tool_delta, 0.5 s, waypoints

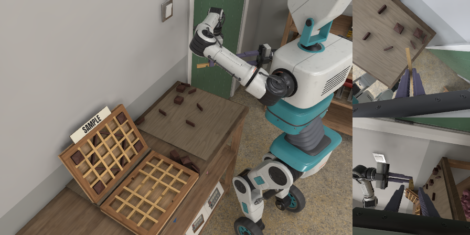R 320 875 1375, -97 0 -24, 0 100 0, 45. L 178 868 1340, 0 100 0, -25 0 97, 9. Base. Camera 1070, 0 68 73, 100 0 0

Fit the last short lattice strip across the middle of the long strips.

R499500451500500500500 L500500500500500500491 B500500500
